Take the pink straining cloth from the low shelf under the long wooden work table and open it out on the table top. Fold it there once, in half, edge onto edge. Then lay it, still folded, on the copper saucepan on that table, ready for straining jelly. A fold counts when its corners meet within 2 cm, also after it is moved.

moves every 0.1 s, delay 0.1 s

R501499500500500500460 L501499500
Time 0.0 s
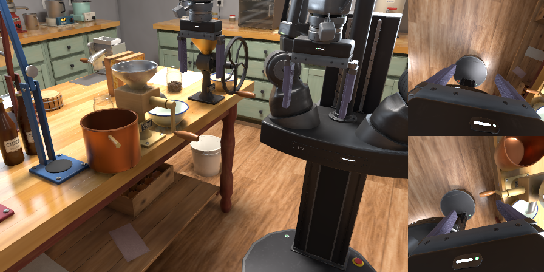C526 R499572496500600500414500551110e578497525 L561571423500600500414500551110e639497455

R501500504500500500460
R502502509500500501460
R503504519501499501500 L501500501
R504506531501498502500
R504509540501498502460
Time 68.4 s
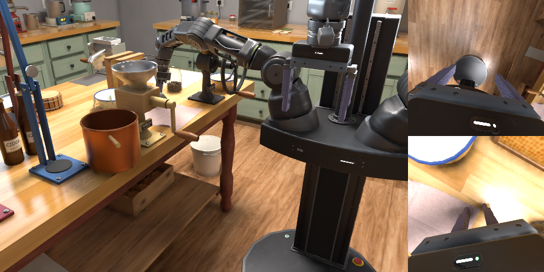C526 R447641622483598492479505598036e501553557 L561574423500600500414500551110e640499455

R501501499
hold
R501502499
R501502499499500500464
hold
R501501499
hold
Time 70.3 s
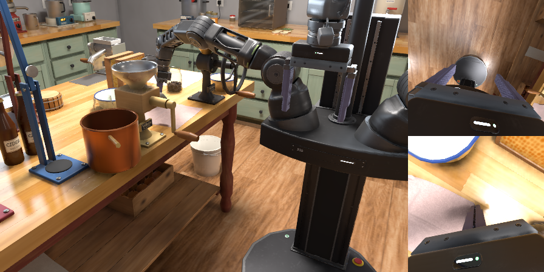C526 R448640622482598494475501597002e501548554 L561574424500600500414500551110e640499455

R506475497510489505500
R507475496511488504500
R509477496512487502500
R511479496512487501500
R513481495512488499500
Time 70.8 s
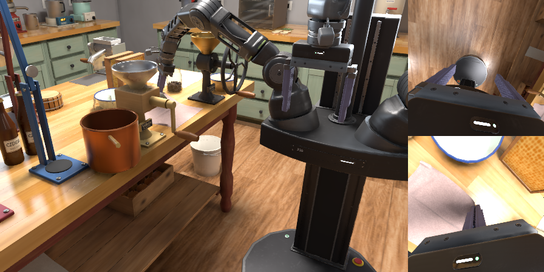C526 R451628620474596509455480587002e507529544 L561574423500600500414500551110e640499455

R514482494513488498500
R515484494513488497500
R516485494512488497500
R517487493511487495500
R518489492510487493500
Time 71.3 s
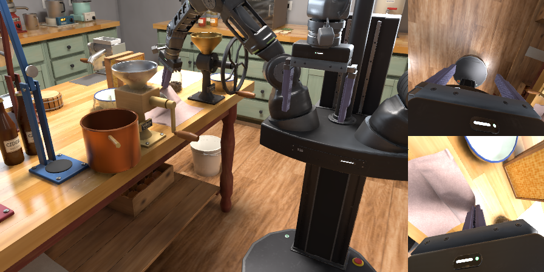C526 R460619617475593526433464565002e518515536 L561574423500600500414500551110e639499455

R520491492508487492500
R521493492507487491500
R522494492508488490500
R522496492507488490500
R521499491504487489500
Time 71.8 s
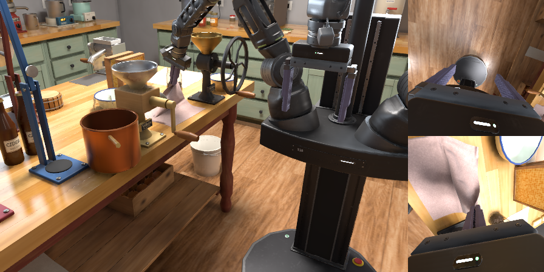C526 R470615612482592534416468543002e530507535 L561574423500600500414500551110e639499455

R521501492502487487500
R522503492501488487500
R521505492501488487500
R521507491500487488500
R520509491499487488500
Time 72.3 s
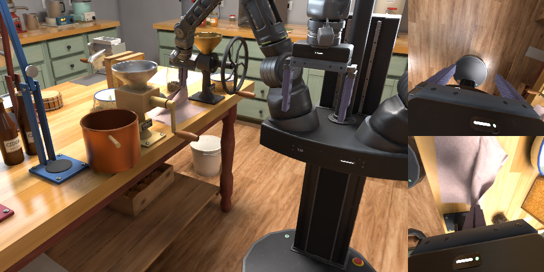C526 R481617608495594534403488520002e535505537 L561574423500600500414500551110e639499455

R518511492497487488500
R517513492495487489500e481506490
R516514493495487489500e479508489
R515515494495488490500
R513515496495490492500
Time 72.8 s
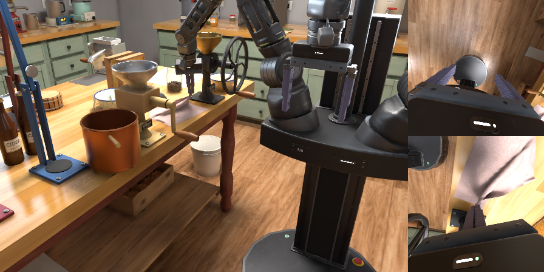C526 R490626604509596527401511493002e526509533 L561574423500600500414500551110e639499455

R510513496496492494500
R508514497496494496500
R508516497495495497500
R507518497495495498500
R506518498496496498500
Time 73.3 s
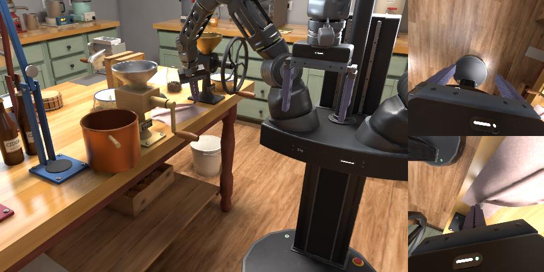C526 R495635602514597520404518480002e519514533 L561574423500600500414500551110e639499455

R505515498497496498500
R504511499497497499500
R503506499498498499500
hold
hold
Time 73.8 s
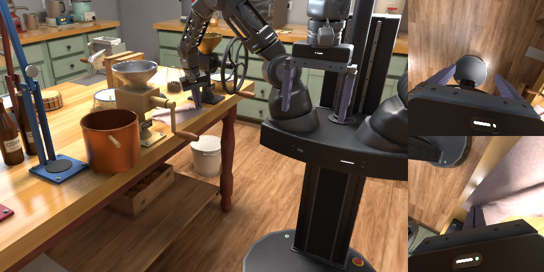C526 R496640601516597517405519475002e515517535 L561574423500600500414500551110e639499455

hold
R502497500500500499500
R504495500500501497500
R506493499500501494500
R509492499500501491500
R511496498500501490500
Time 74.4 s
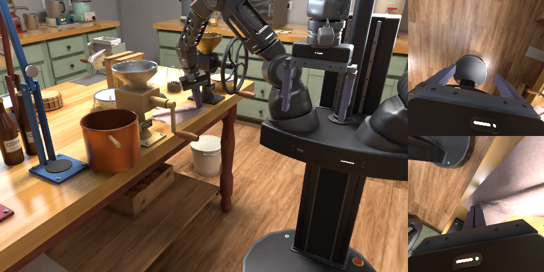C526 R498638601524596516407527476002e513518533 L561574423500600500414500551110e639499455

R513501499500501490500
R510502499501500492500
R507502499501500495500
R504501499500500498500
hold
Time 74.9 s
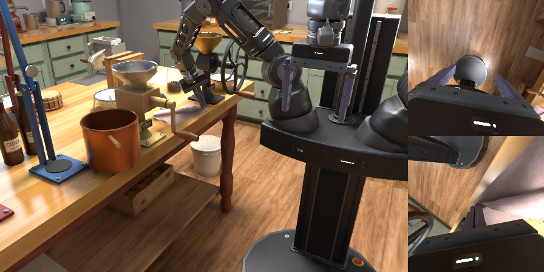C526 R502639601535592517411539477002e509522532 L561574423500600500414500551110e640499455

hold
R500499500500500500518
hold
hold
hold
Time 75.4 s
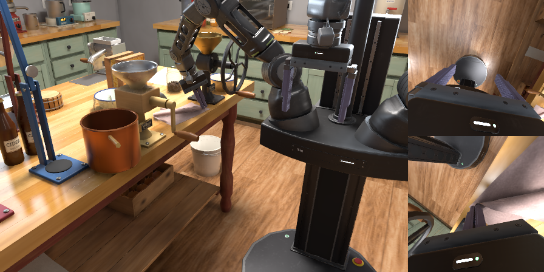C526 R502639601536592516411539477015e509522532 L561574423500600500414500551110e639499455

hold
hold
R503500500
R507500501
R510499502
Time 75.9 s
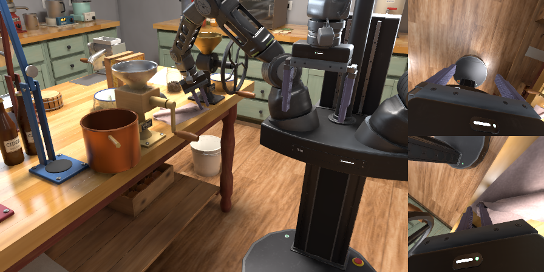C526 R504639601536592516411539477020e509522532 L561574423500600500414500551110e639499455

R512499501
R512498501
R510495501
R504489500499500500516
R496482499
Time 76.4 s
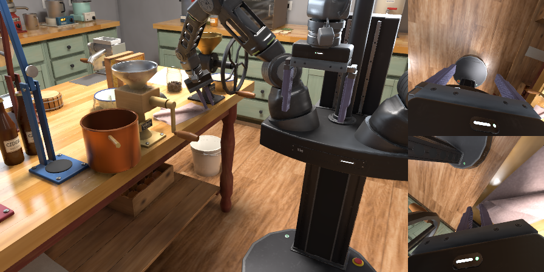C526 R508636601535592516411538477020e512519533 L561574423500600500414500551110e639499455

R489481498500502503500e509491497
R484486496500505508500e512490498
R480490494500507512500e515488501
R477492493500508514500
R475493492500508515500
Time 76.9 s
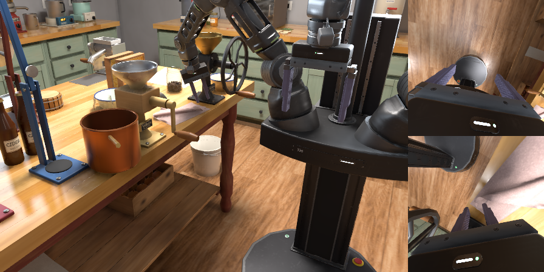C526 R498630599521597513404523486036e520513533 L561574423500600500414500551110e639499455

R474492492500508515500
R476492493501508515500
R478493494501507513500
R483494495500505510500
R489495496500503507500
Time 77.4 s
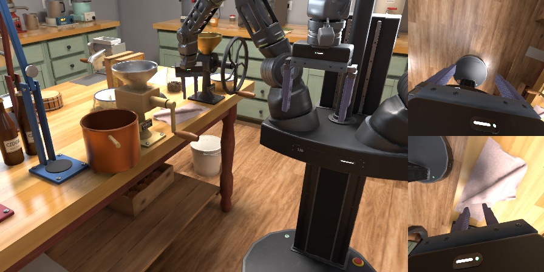C526 R485626596499599513400499499036e529507535 L561574423500600500414500551110e639499455

R495497498500502504500
R498499499500501502500
hold
hold
hold
R499499500499502500500
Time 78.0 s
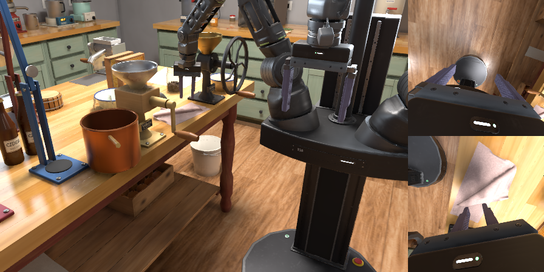C526 R483626595495599513400495501036e531507536 L561574423500600500414500551110e639499455

R496500500499504500500
R491501501499508500500
R487501502498512501500
R483502502498515501500
R481502502498516501500
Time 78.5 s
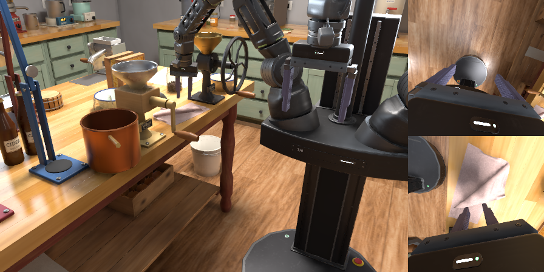C526 R478626596497599511401495516036e522511533 L561574423500600500414500551110e639499455

R480503502497517501500
R481503502497517501500
R481503502497516501500
R482503502497516501500
R482505503497517501500
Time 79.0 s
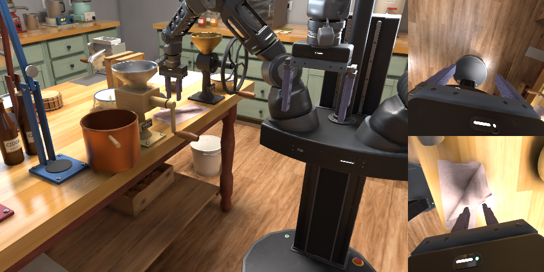C526 R467628597498600506411496546036e510521532 L561574423500600500414500551110e640499455

R483507503497517500500
R484509503497516499500
R485511503496515498500e480529505
R487512503496515498500
R489511502496513499500
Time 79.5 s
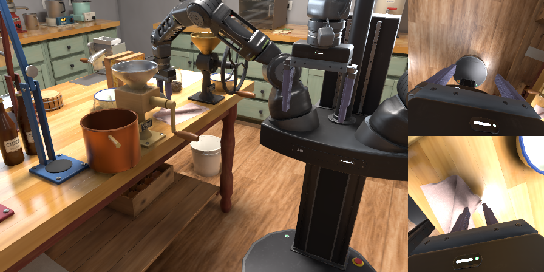C526 R458634599502600500430502571036e500535535 L561574423500600500414500551110e640499455

R493507501497509499500
R497504501498505499500
hold
R500500500500501501500
hold
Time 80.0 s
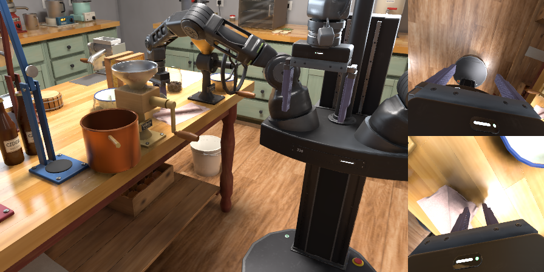C526 R455637599504600495439506579036e498539537 L561574423500600500414500551110e640499455

hold
R501499500500501500492
R501499500500504500500
R502499500500508500500
R502500501500511500500
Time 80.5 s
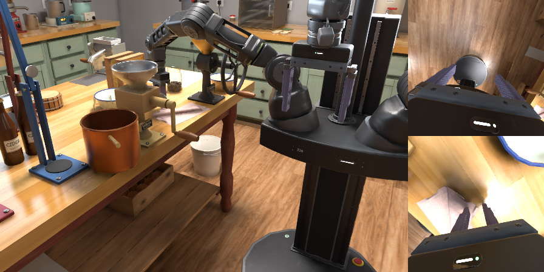C526 R455637599503600495443506582030e498539537 L561574423500600500414500551110e640499455

R502501501499514500500
R503501501499516500500
R503501501499517500500
R503501501500517500500
R503501502500516500500
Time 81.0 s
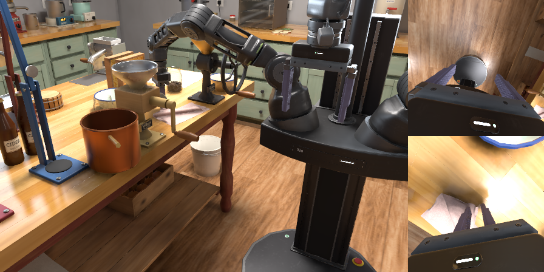C526 R455638600502600493469507595028e497540538 L561574423500600500414500551110e640499455

R502501501499515500500
R502501501499513499500
R502501501500510500500
R501504500500505500500
R501505500
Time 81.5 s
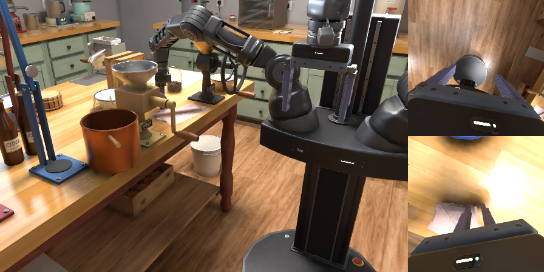C526 R456639601500600493492507599028e497542538 L561574423500600500414500551110e640499455

R501504500500500500500
hold
hold
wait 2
R501500500
hold
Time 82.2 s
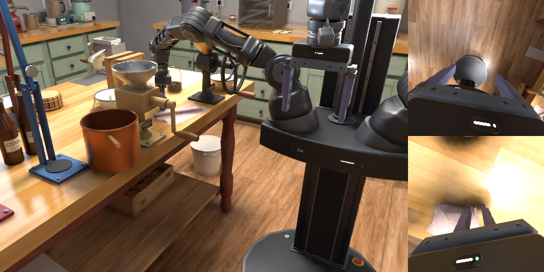C526 R456641601501600492493508599028e497542538 L561574423500600500414500551110e640499455

R501501500
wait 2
R501500499
R501501499
R501501499500500500472
hold
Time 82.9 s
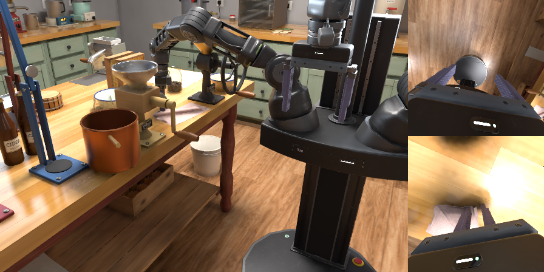C526 R456642601501600493493507599028e497542538 L561574423500600500414500551110e640499455

hold
hold
R501500498499500500500
R501501499
hold
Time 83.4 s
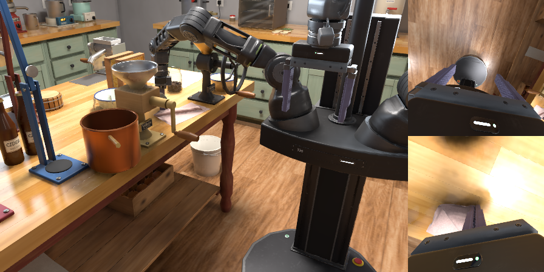C526 R456642600501600492493508599002e497543538 L561574423500600500414500551110e640499455

hold
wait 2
R502495499501498502500
R503488497501496503500
R505477495502494506500
R508470492503491508500
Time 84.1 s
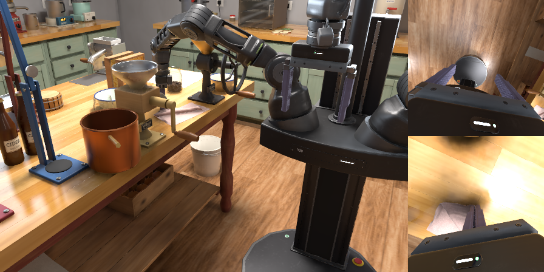C526 R457637599496600494487505599002e500536536 L561574423500600500414500551110e640499455

R510469486502489508500
R511473481500487508500
R511478477499485508500
R512482473499484508500
R512488471499484509500
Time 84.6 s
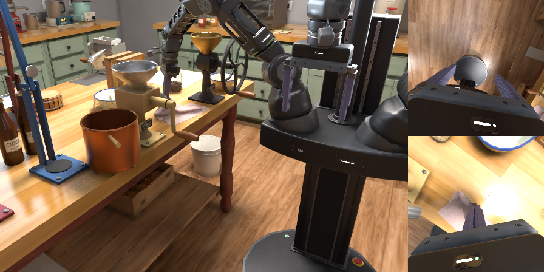C526 R461624590483598493465500594002e517515533 L561574423500600500414500551110e639499455

R512494469499484509500
R511500468500485508500
R511505467502485507500
R510511469502486506500
R508515472502488505500
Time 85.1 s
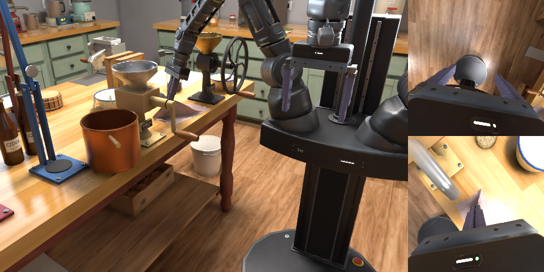C526 R468625571470594487438491578002e535505537 L561574423500600500414500551110e639499455

R506518477501491504500
R504520481501493503500
R503519486501495502500
R502517490
R501515493501499500500
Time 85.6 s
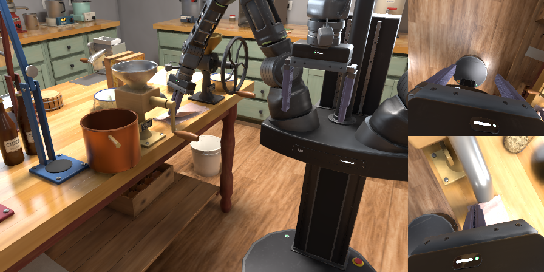C526 R469636562467593485429487570002e531507535 L561574423500600500414500551110e639499455

R500512495501499500500
R501506498
R501501499
hold
R501499500
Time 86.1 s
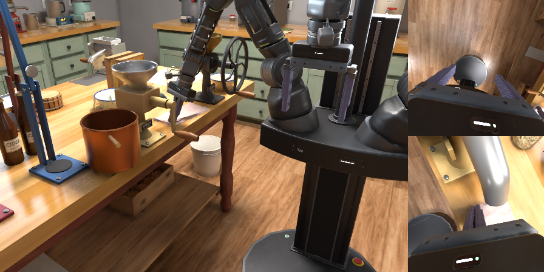C526 R469639560467593485429486569002e527508534 L561574423500600500414500551110e639499455

R501499500500500500518
hold
hold
hold
hold
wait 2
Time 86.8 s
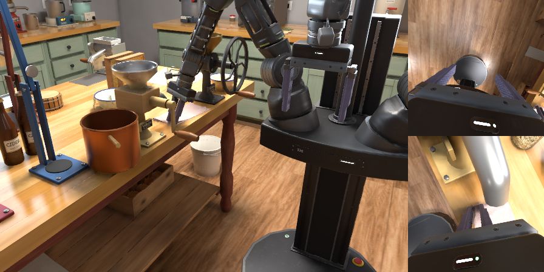C526 R469639560468593485429486569020e527508534 L561574423500600500414500551110e639499455

R501499499498499500500
R501499498496499500500
R502499496493498500500
R502499494491496499500
R503500494491496499500
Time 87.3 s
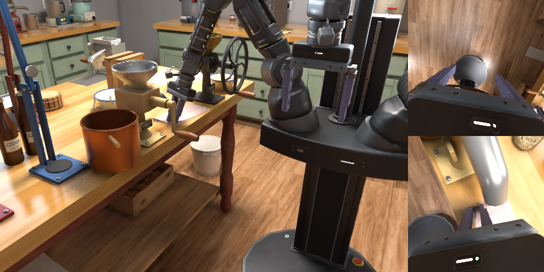C526 R469639559468592477427492568020e523511533 L561574423500600500414500551110e639499455

R503500494492497499500
R504498495494498498500
R505497495
R506498495499500499500
R506500495
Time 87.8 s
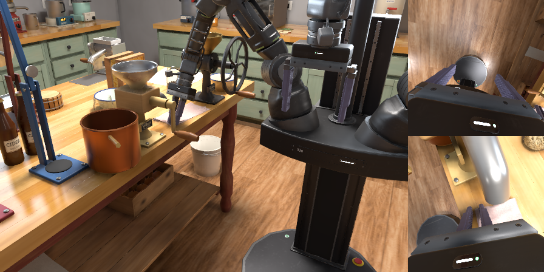C526 R471639556472590466424501565020e520513533 L561574423500600500414500551110e639499455

R506501495
R506501496
R504500498
hold
hold
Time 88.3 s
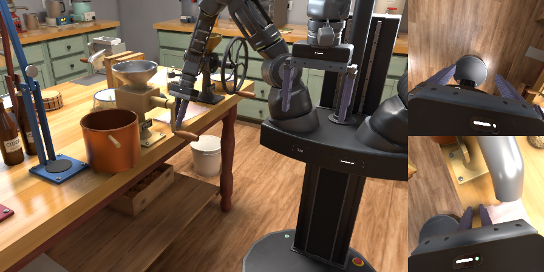C526 R473640554472590466424501565020e521512533 L561574423500600500414500551110e639499455

R502494502
R504488504500500500494
R506486506500502500500
R506488507501506499500
R505491508502511497500
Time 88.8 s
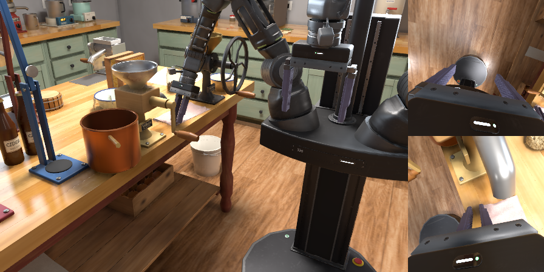C526 R475635556472590467426501567017e527509535 L561574423500600500414500551110e639499455

R504494509503515496500
R504496509504516495500
R505497509504517495500
R504497509504517495500
R505497509504517495500
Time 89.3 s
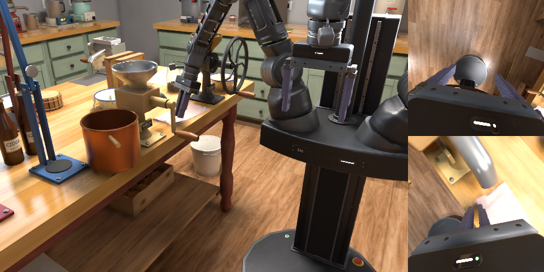C526 R477633562472595483451502587014e538504538 L561574423500600500414500551110e639499455

R505496509503517495500
R505496509503517496500
R505497508504517496500
R505496508504517495500
R505496509504518495500
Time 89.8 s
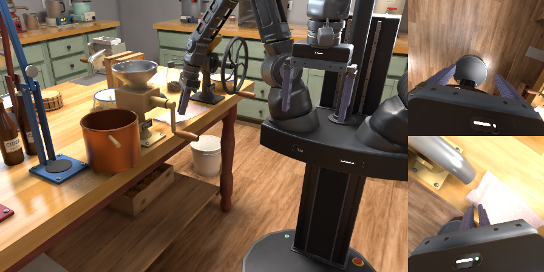C526 R479631566478597497481498598014e543503538 L561574423500600500414500551110e639499455

R505496509504518496500
R506496508504517496500
R506496508503517495500
R506496509503518495500
R507497508504517495500
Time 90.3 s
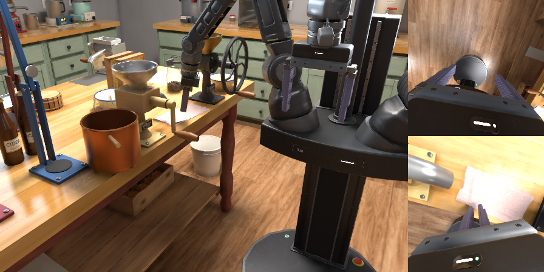C526 R482629571488599510513492599014e543502536 L561574423500600500414500551110e639499455

R506497507504516496500
R505497506503515496500
R504497505502511497500
R503498503501506499500
hold
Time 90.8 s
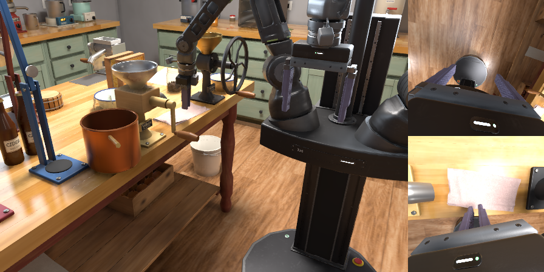C526 R484628574496599516534486593014e541503535 L561574423500600500414500551110e639499455

R502499500500501500500
hold
hold
R502500502500502499500
R504500506501505499500
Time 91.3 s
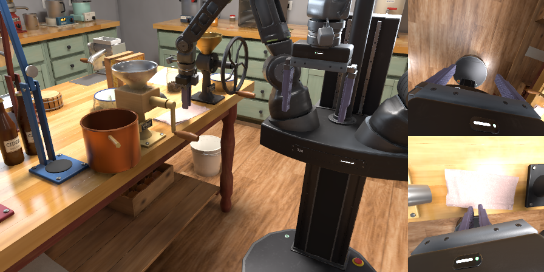C526 R484628575498599517536485592014e540503535 L561574423500600500414500551110e639499455

R507501511501509499500
R509503516501513498500
R510504519502516497500
R511504520502517497500
R512504521502518497500
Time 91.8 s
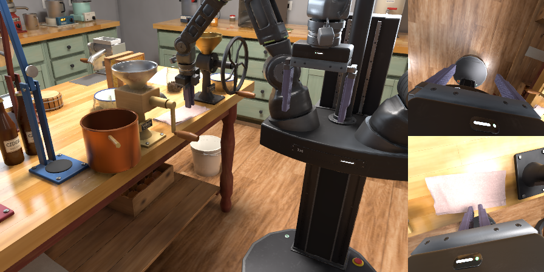C526 R489631585508598519560480578014e535505536 L561574423500600500414500551110e639499455

R511505520502518497500
R513506520502518497500
R514507520502517497500
R517509520501517496500
R519510519500517495500
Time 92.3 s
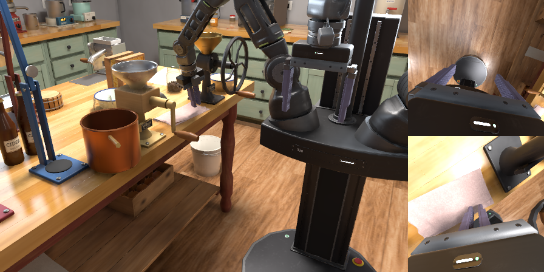C526 R497635596521596516581474553014e525511538 L561574423500600500414500551110e639499455

R516510515500513496500
R512508511500510497500
R509507507
R505506503
hold
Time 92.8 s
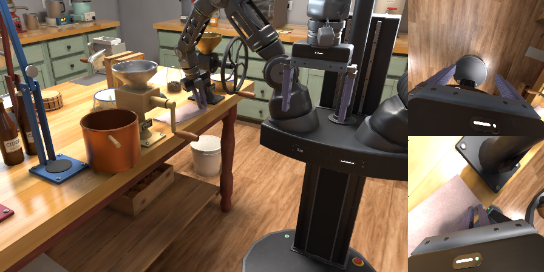C526 R501639600526596513585470543014e518516540 L561574423500600500414500551110e640499455

R501501500
hold
R501499500500501500500
hold
hold
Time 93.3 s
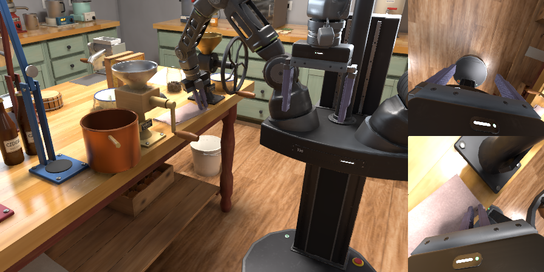C526 R501640600527596513586470542014e518516541 L561574423500600500414500551110e639499455

R502500500
R504501500500499501500
R505500501
R506499502
R506498503
R505497503
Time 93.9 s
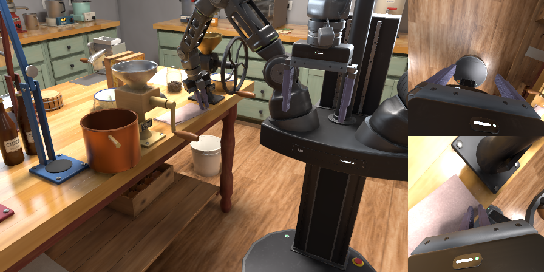C526 R503640601526596513586471543014e519516541 L561574423500600500414500551110e639499455

R505497502
R506498502
R506499502
R506500502
R506501502
